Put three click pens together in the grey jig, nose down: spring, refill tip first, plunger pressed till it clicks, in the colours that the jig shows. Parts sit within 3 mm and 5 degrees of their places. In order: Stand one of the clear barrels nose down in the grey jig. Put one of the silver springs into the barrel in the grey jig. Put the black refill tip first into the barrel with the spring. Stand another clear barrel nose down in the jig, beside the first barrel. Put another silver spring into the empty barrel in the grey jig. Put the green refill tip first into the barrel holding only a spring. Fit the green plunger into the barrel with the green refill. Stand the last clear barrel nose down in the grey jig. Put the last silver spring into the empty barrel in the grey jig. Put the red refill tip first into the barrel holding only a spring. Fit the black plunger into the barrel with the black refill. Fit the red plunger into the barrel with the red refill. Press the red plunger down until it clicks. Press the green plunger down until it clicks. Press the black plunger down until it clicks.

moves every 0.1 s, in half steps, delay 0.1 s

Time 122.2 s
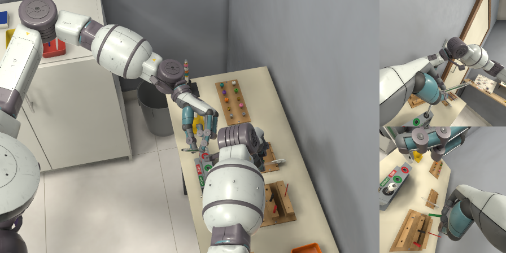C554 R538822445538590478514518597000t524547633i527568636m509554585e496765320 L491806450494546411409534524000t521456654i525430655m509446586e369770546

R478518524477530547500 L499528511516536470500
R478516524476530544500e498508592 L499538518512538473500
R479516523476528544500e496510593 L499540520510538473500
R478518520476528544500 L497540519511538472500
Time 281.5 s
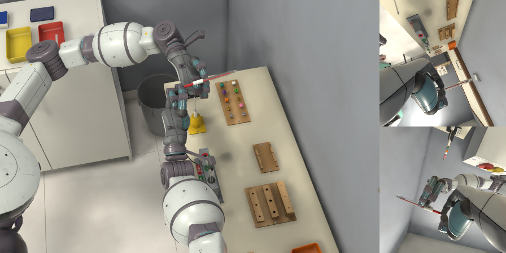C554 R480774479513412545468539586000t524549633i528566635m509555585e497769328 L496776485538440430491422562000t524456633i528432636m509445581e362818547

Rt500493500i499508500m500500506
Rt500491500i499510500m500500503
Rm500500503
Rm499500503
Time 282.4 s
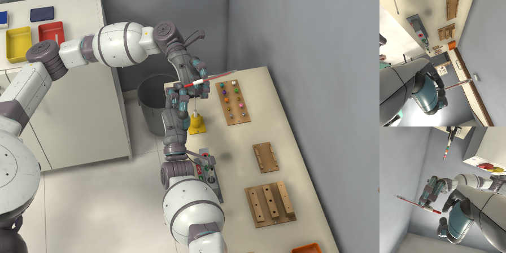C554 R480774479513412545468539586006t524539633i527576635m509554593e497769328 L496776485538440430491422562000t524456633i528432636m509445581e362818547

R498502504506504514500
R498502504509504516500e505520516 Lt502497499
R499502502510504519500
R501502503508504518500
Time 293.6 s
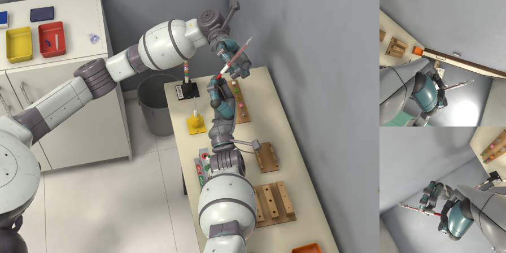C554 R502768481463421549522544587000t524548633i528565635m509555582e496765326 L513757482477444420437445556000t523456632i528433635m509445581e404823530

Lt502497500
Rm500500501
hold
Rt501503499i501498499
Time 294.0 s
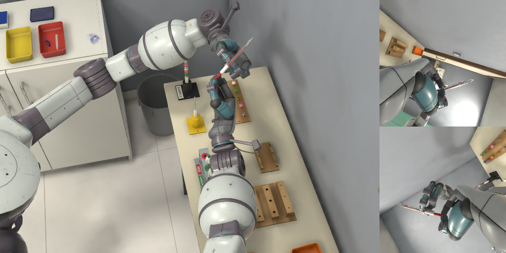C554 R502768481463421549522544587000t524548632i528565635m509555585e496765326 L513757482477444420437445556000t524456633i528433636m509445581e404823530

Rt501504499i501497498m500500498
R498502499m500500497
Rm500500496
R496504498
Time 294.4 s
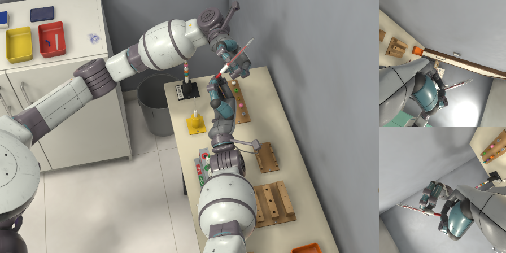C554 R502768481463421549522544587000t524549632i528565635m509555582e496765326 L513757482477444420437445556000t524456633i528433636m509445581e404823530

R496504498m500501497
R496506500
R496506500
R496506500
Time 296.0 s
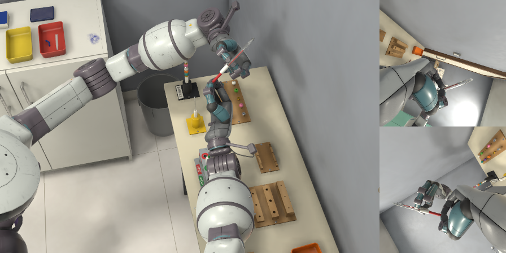C554 R499771480463421549522544587000t524549632i528565635m509556579e497767325 L513757482477444420437445556000t524456633i528433636m509445581e404823530

R498502499
hold
hold
hold
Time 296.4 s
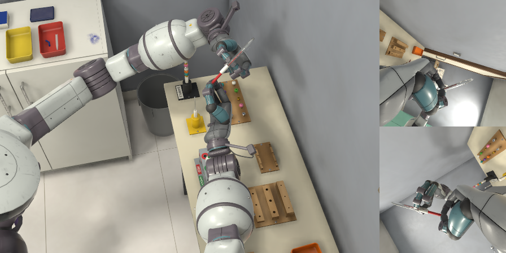C554 R499772480463421549522544587000t524549632i528565635m509556579e497767325 L513757482477444420437445556000t524456633i528433636m509445581e404823530

R502498501
R504496502
R506492501
R508492502
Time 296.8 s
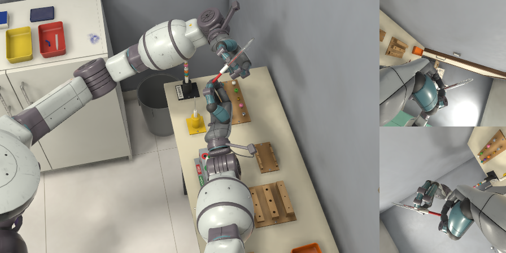C554 R499771480463421549522544587000t524549632i528565635m509556579e497767325 L513757482477444420437445556000t524456633i528433636m509445581e404823530

R508490502
R507492504
R508490502
R508490502
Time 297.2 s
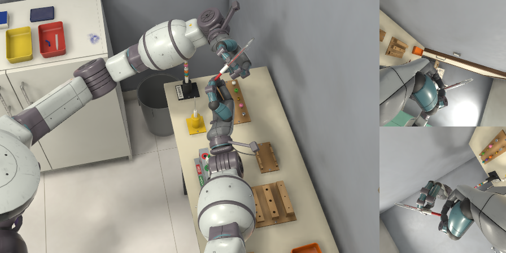C554 R501769481463421549522544587000t524549632i528565635m509556579e497766325 L513757482477444420437445556000t524456633i528433636m509445581e404823530

R508490502
R507492504
R505494503
R504496500e497490501
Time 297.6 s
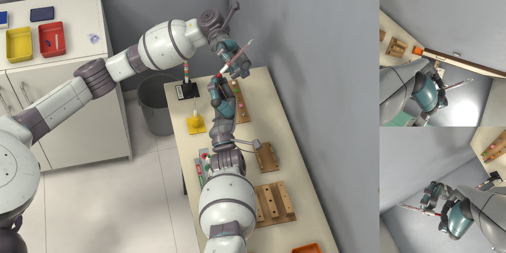C554 R502767482463421549522544587000t524549632i528565635m509556579e497765326 L513757482477444420437445556000t524456633i528433636m509445581e404823530

R503498499 Le495496504
R502498501
hold
hold
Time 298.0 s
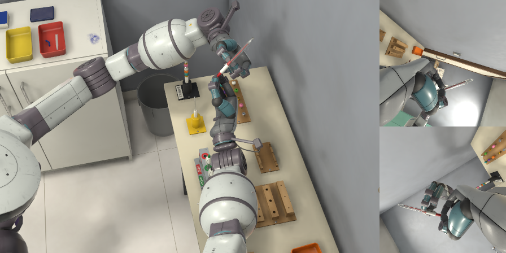C554 R503767482463421549522544587000t524549633i528565635m509556579e496764326 L513756482477444420437446556000t524456633i528433636m509445581e404822531

hold
hold
hold
hold
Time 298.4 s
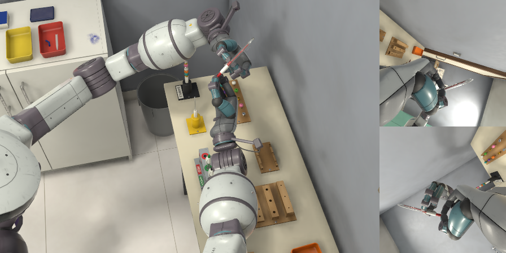C554 R503767482463421549522544587000t524549633i528565635m509556579e496764326 L513757482477444420437445556000t524456633i528433636m509445581e404822531

R494502499500498509500 L496506500499500506500
R487504500500496516500t501501500i500499500m500500501 L493512501499498515500
R481506501500496521500m500499503 L487514502497498519500
R478506502502494522500t500500499m500499504 L485514503497498519500
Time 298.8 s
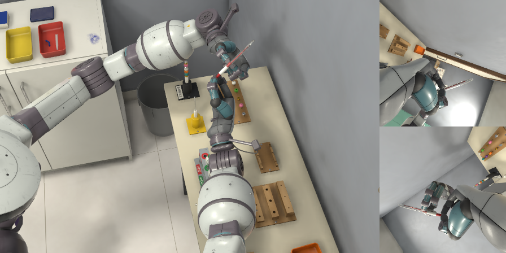C554 R502767481468419549517546587000t524549633i528565635m509556579e496765326 L512758482482442420441442556000t524456633i528433636m509445581e402823532

R478508502502494522500t500502498i500497498 L487516502498500521500
R479508500504494522500t500504498i500496498m500501500 L487516502498500521500
R479504500503494524500t501504499m500501498e505516503 L486516501497500523500
R478508502502494526500m500501497e504514502 L485518503497498523500
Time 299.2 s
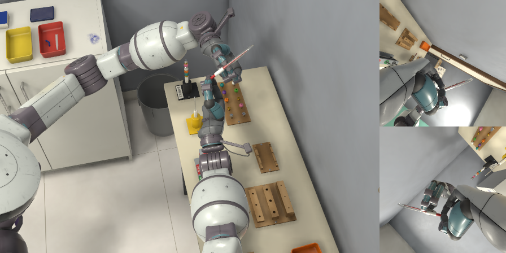C554 R498768482479414546506546589000t524549632i528564635m509555582e497769326 L510761483491438422450435557000t524456633i528433636m509445581e395824535

R476506503504494527500e503516506 L482518504497498523500
R474508502504494527500m500500498 L483522502496500525500
R477504501505494528500 L483518502496500525500
R477508501505494530500t501503499 L481520501497500528500
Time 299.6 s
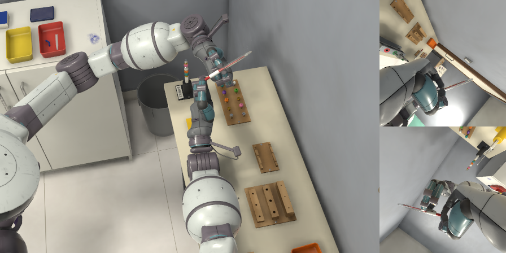C554 R493770482496410543492543590000t524550632i528564635m509556579e498774327 L507765484504435424463429559000t524456633i528433636m509445581e386824539

R475506500504496531500 L480522503497498528500
R474506502504496531500e503524511 L478522504496498529500
R474504502505496532500e503520511 L478524504497498530500
R474508502507496533500e503522515 L476522503497500530500
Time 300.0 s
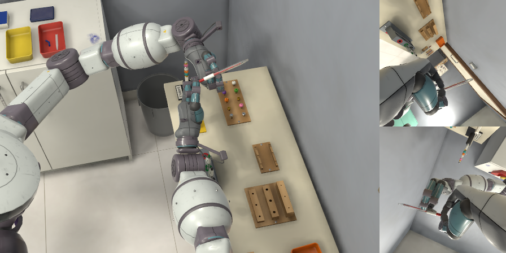C554 R489771482513410541481538590000t524550632i528564635m509556579e499778328 L503769484517435426475425561000t524456633i528433636m509445581e379823542

R472506501506496535500e503526515 L476522503495500531500
R471506503506496535500e503530520 L474524502494498533500
R471506503505498537500e502530522 L472526501495498534500
R474504502506500535500e502524522 L472524501495498534500
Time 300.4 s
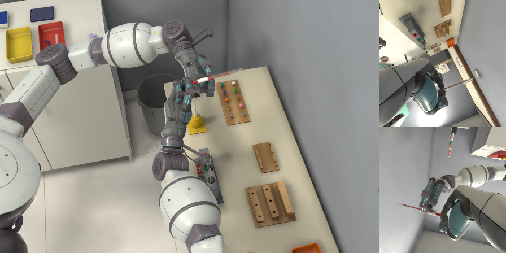C554 R484772483537415537470527591000t524550633i528565635m509556579e500785332 L498775485535439429494423564000t524456633i528433636m509445581e367819546

R479502493504500522500t500501500i500499499m500500501 L482528499492498532500
R483500482502500510500m500499503 L493532496488496530500
R486496467502500505500t501500500i501499499m500499504 L500534491485494528500
R487498457501502507500t501500499m500499504e499498468 L500534491485494528500e475494505
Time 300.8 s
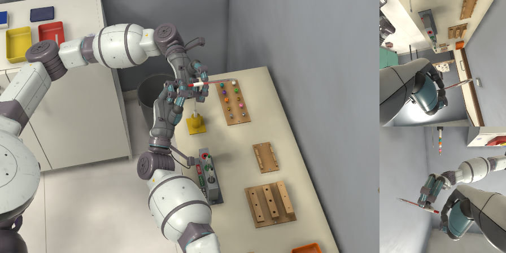C554 R481773479547419536467522592000t524549633i528566636m509555581e500787331 L497781484550442435509429570000t524456633i528433636m509445581e360818547

R500506454500504513500m500500503e499502463 L497532489485494528500
R517512455499506522500i500499499m500500502e498506465 L497530489485494528500
R538522446501510537500e498516458 L497532489485494528500
R549524438501512544500m500500501e497514446 L499532488487494529500
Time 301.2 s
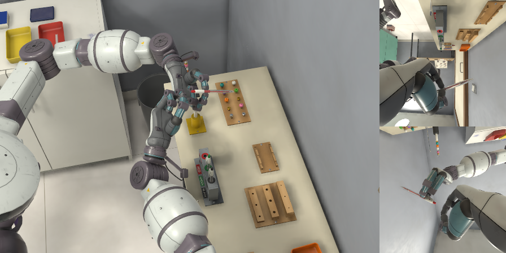C554 R483775471557425535467518593000t524549632i528565635m509555584e500787325 L497787483562446443517439577000t524456633i528433636m509445581e356817548

R555524432500514547500e494510440 L498528487488494527500
R556528430499516549500e493508442 L497528485486496526500
R553530431499516549500e491504445 L496528486486496526500
R553534435500514550500e490500442 L499528486486494526500
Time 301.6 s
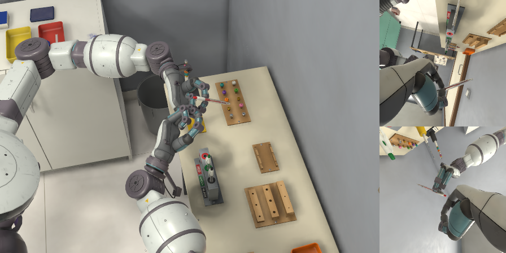C554 R495781456581449528472508596000t524549632i528565635m509555585e499789314 L497794480574454451525451583000t524456633i528433636m509445581e352816548

R551534439500514550500t500501500 L498524487486494526500
R548538440499514549500 L495524484486494526500
R545542442499514549500e487498448 L497524485489494526500t501497498i500503499
R544546444500514547500e486494449 L498524483489496526500
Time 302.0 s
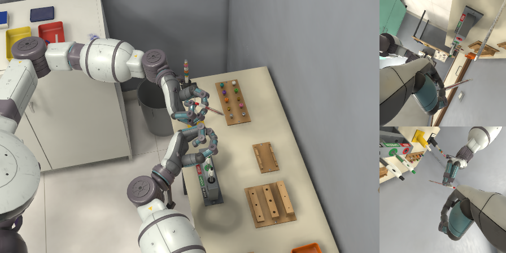C554 R506790443596480520480500598000t524549632i528565635m509555585e496789302 L497799478584464458529465589000t524456633i528433636m509445581e349815549

R543546446500514547500e485492451 L497522485488496523500
R542548448500514547500e484494453 L497522485488494523500
R544544448498514546500i500498499 L497520485488494523500
R544546448498514546500 L498518483488496523500
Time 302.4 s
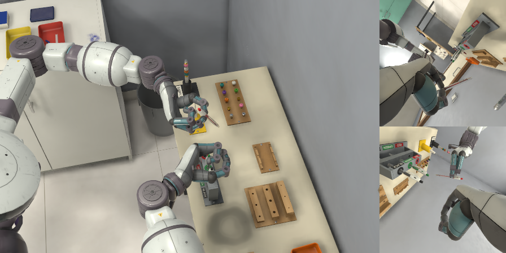C554 R515801432599513511490495599000t524549632i528565635m509555585e493789292 L497804475590476464531478593000t525456633i527432636m509445581e347814549

R543544450499512545500 L498518483489496521500
R538540455499510540500 L499518486489496521500
R529530468500508530500t501502500e487488470 L497516485490496519500
R518518480501506519500e492490482 L497514485491496518500
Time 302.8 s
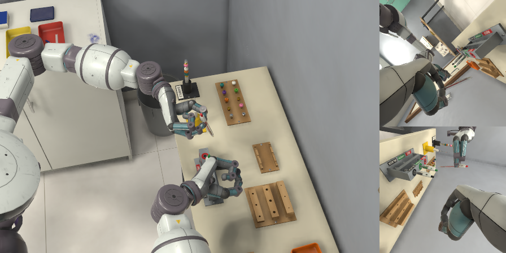C554 R523812421590543502500494600000t524549632i528565635m509555585e489787281 L496809471594488469530492595000t525455633i527432636m509445581e346813549

R509508491500504509500e497496496 L499514486491496518500
L499514486491496518500
Rt500501499 L499514486493496517500
L499510488492496514500
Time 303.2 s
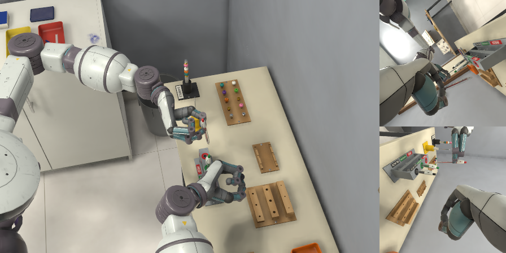C554 R524813420589546501502495600000t524549633i528565635m509555585e488787280 L496812469596498473527501596000t525455633i527432636m509445581e347811550

Ri500499499 L498510487492498514500
L498510490492498514500
L498508490493498512500
L500508491494498511500
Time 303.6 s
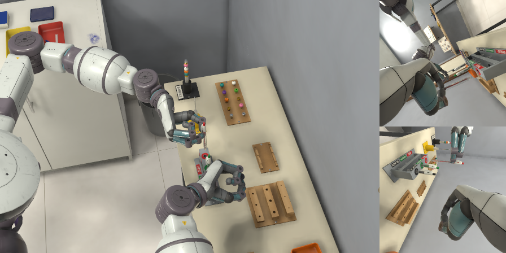C554 R524813420589546501502495600000t524549632i528566635m509555585e488787280 L496814467596505474525508596000t525456633i527432636m509445581e347810550

L500506491495498509500
L499504493498498508500
hold
L499500497499500502500
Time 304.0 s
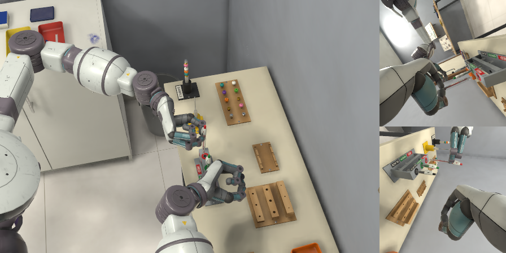C554 R524813420589546501502495600000t524549632i528566635m509555585e488787281 L496816465596510476523512597000t525455633i527432636m509445581e348809550

hold
hold
L502506501501500498500
L502512501501500494500
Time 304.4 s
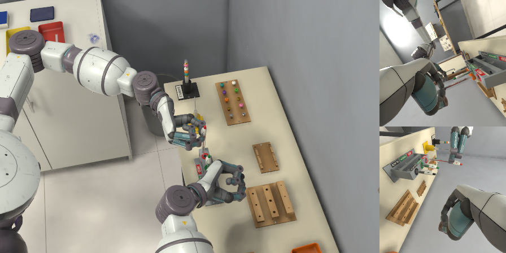C554 R524813420589546501502495600000t524549632i528566635m509555585e488787281 L496816465596510475523512596000t525455633i527432636m509445581e348809550

L504514500502500492500
L504512500501500494500
hold
L500504500501500498500
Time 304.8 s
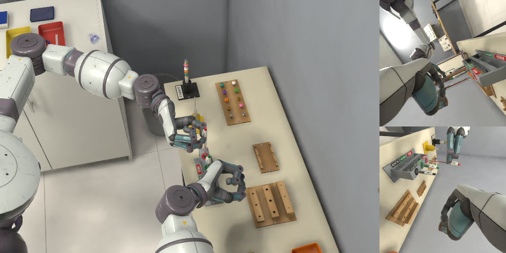C554 R524813420589546501502495600000t524549632i528566635m509555585e488787280 L497818465597507475524511596000t525455633i527432636m509445581e348812549

hold
hold
L500506500
L500512500
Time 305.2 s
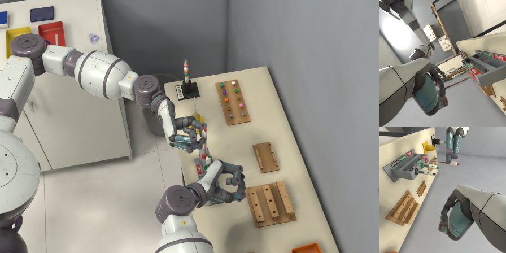C554 R524813420589546501502495600000t524549632i528566635m509555585e488787280 L497818465597506475524510597000t525455633i527432636m509445581e348813549

L500520500
L499524502
L499534502
L502538501
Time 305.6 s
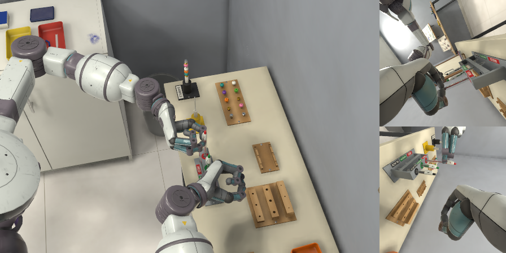C554 R524813420589546501502495600000t524549632i528566635m509555585e488787280 L496824465597506475524510597000t525455633i527432636m509445581e348815549

L502544501
L500544500
L498542499
L499536497
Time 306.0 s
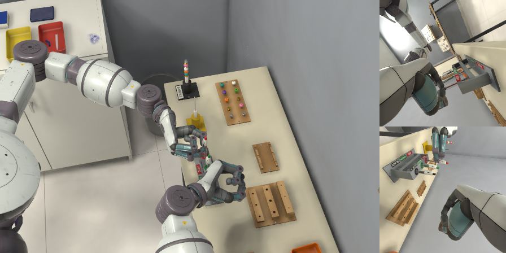C554 R524813420589546501502495600000t524549632i528566635m509555585e488787280 L497832465597506475524510597000t525455632i527432636m509445581e347820548

L501526498
L500520500i501504498e503502499
L501514503
L500510500
